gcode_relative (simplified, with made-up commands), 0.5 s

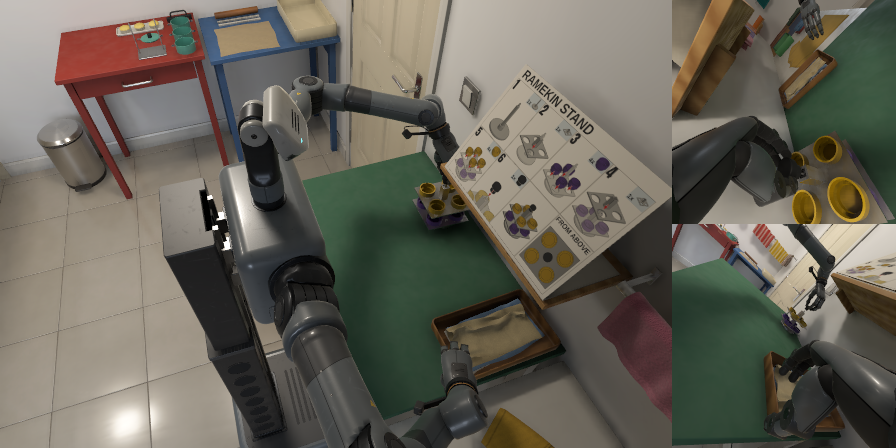R 377 -293 96, 21 18 -96, 39 89 25, 58, tips 17 10 124, 27 84 125, 6 84 124, -16 84 121. L 622 240 193, 19 5 -98, -23 97 1, 25, tips 17 -27 123, 25 -68 125, 6 -68 125, -14 -62 121. Base. Camera 5 -607 1148, 18 62 -77, 95 -30 -1

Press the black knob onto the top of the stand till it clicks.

T1 G91 G1 X0.0 Y0.0 Z0.0 A0.0 B0.0 C0.0 S58.0
T2 G91 G1 X0.6 Y0.1 Z-6.9 A-1.8 B0.7 C0.0 S9.3
T2 M100 (thumb) 0.2 -2.8 -1.1
T2 M100 (index) 0.0 1.8 -0.3
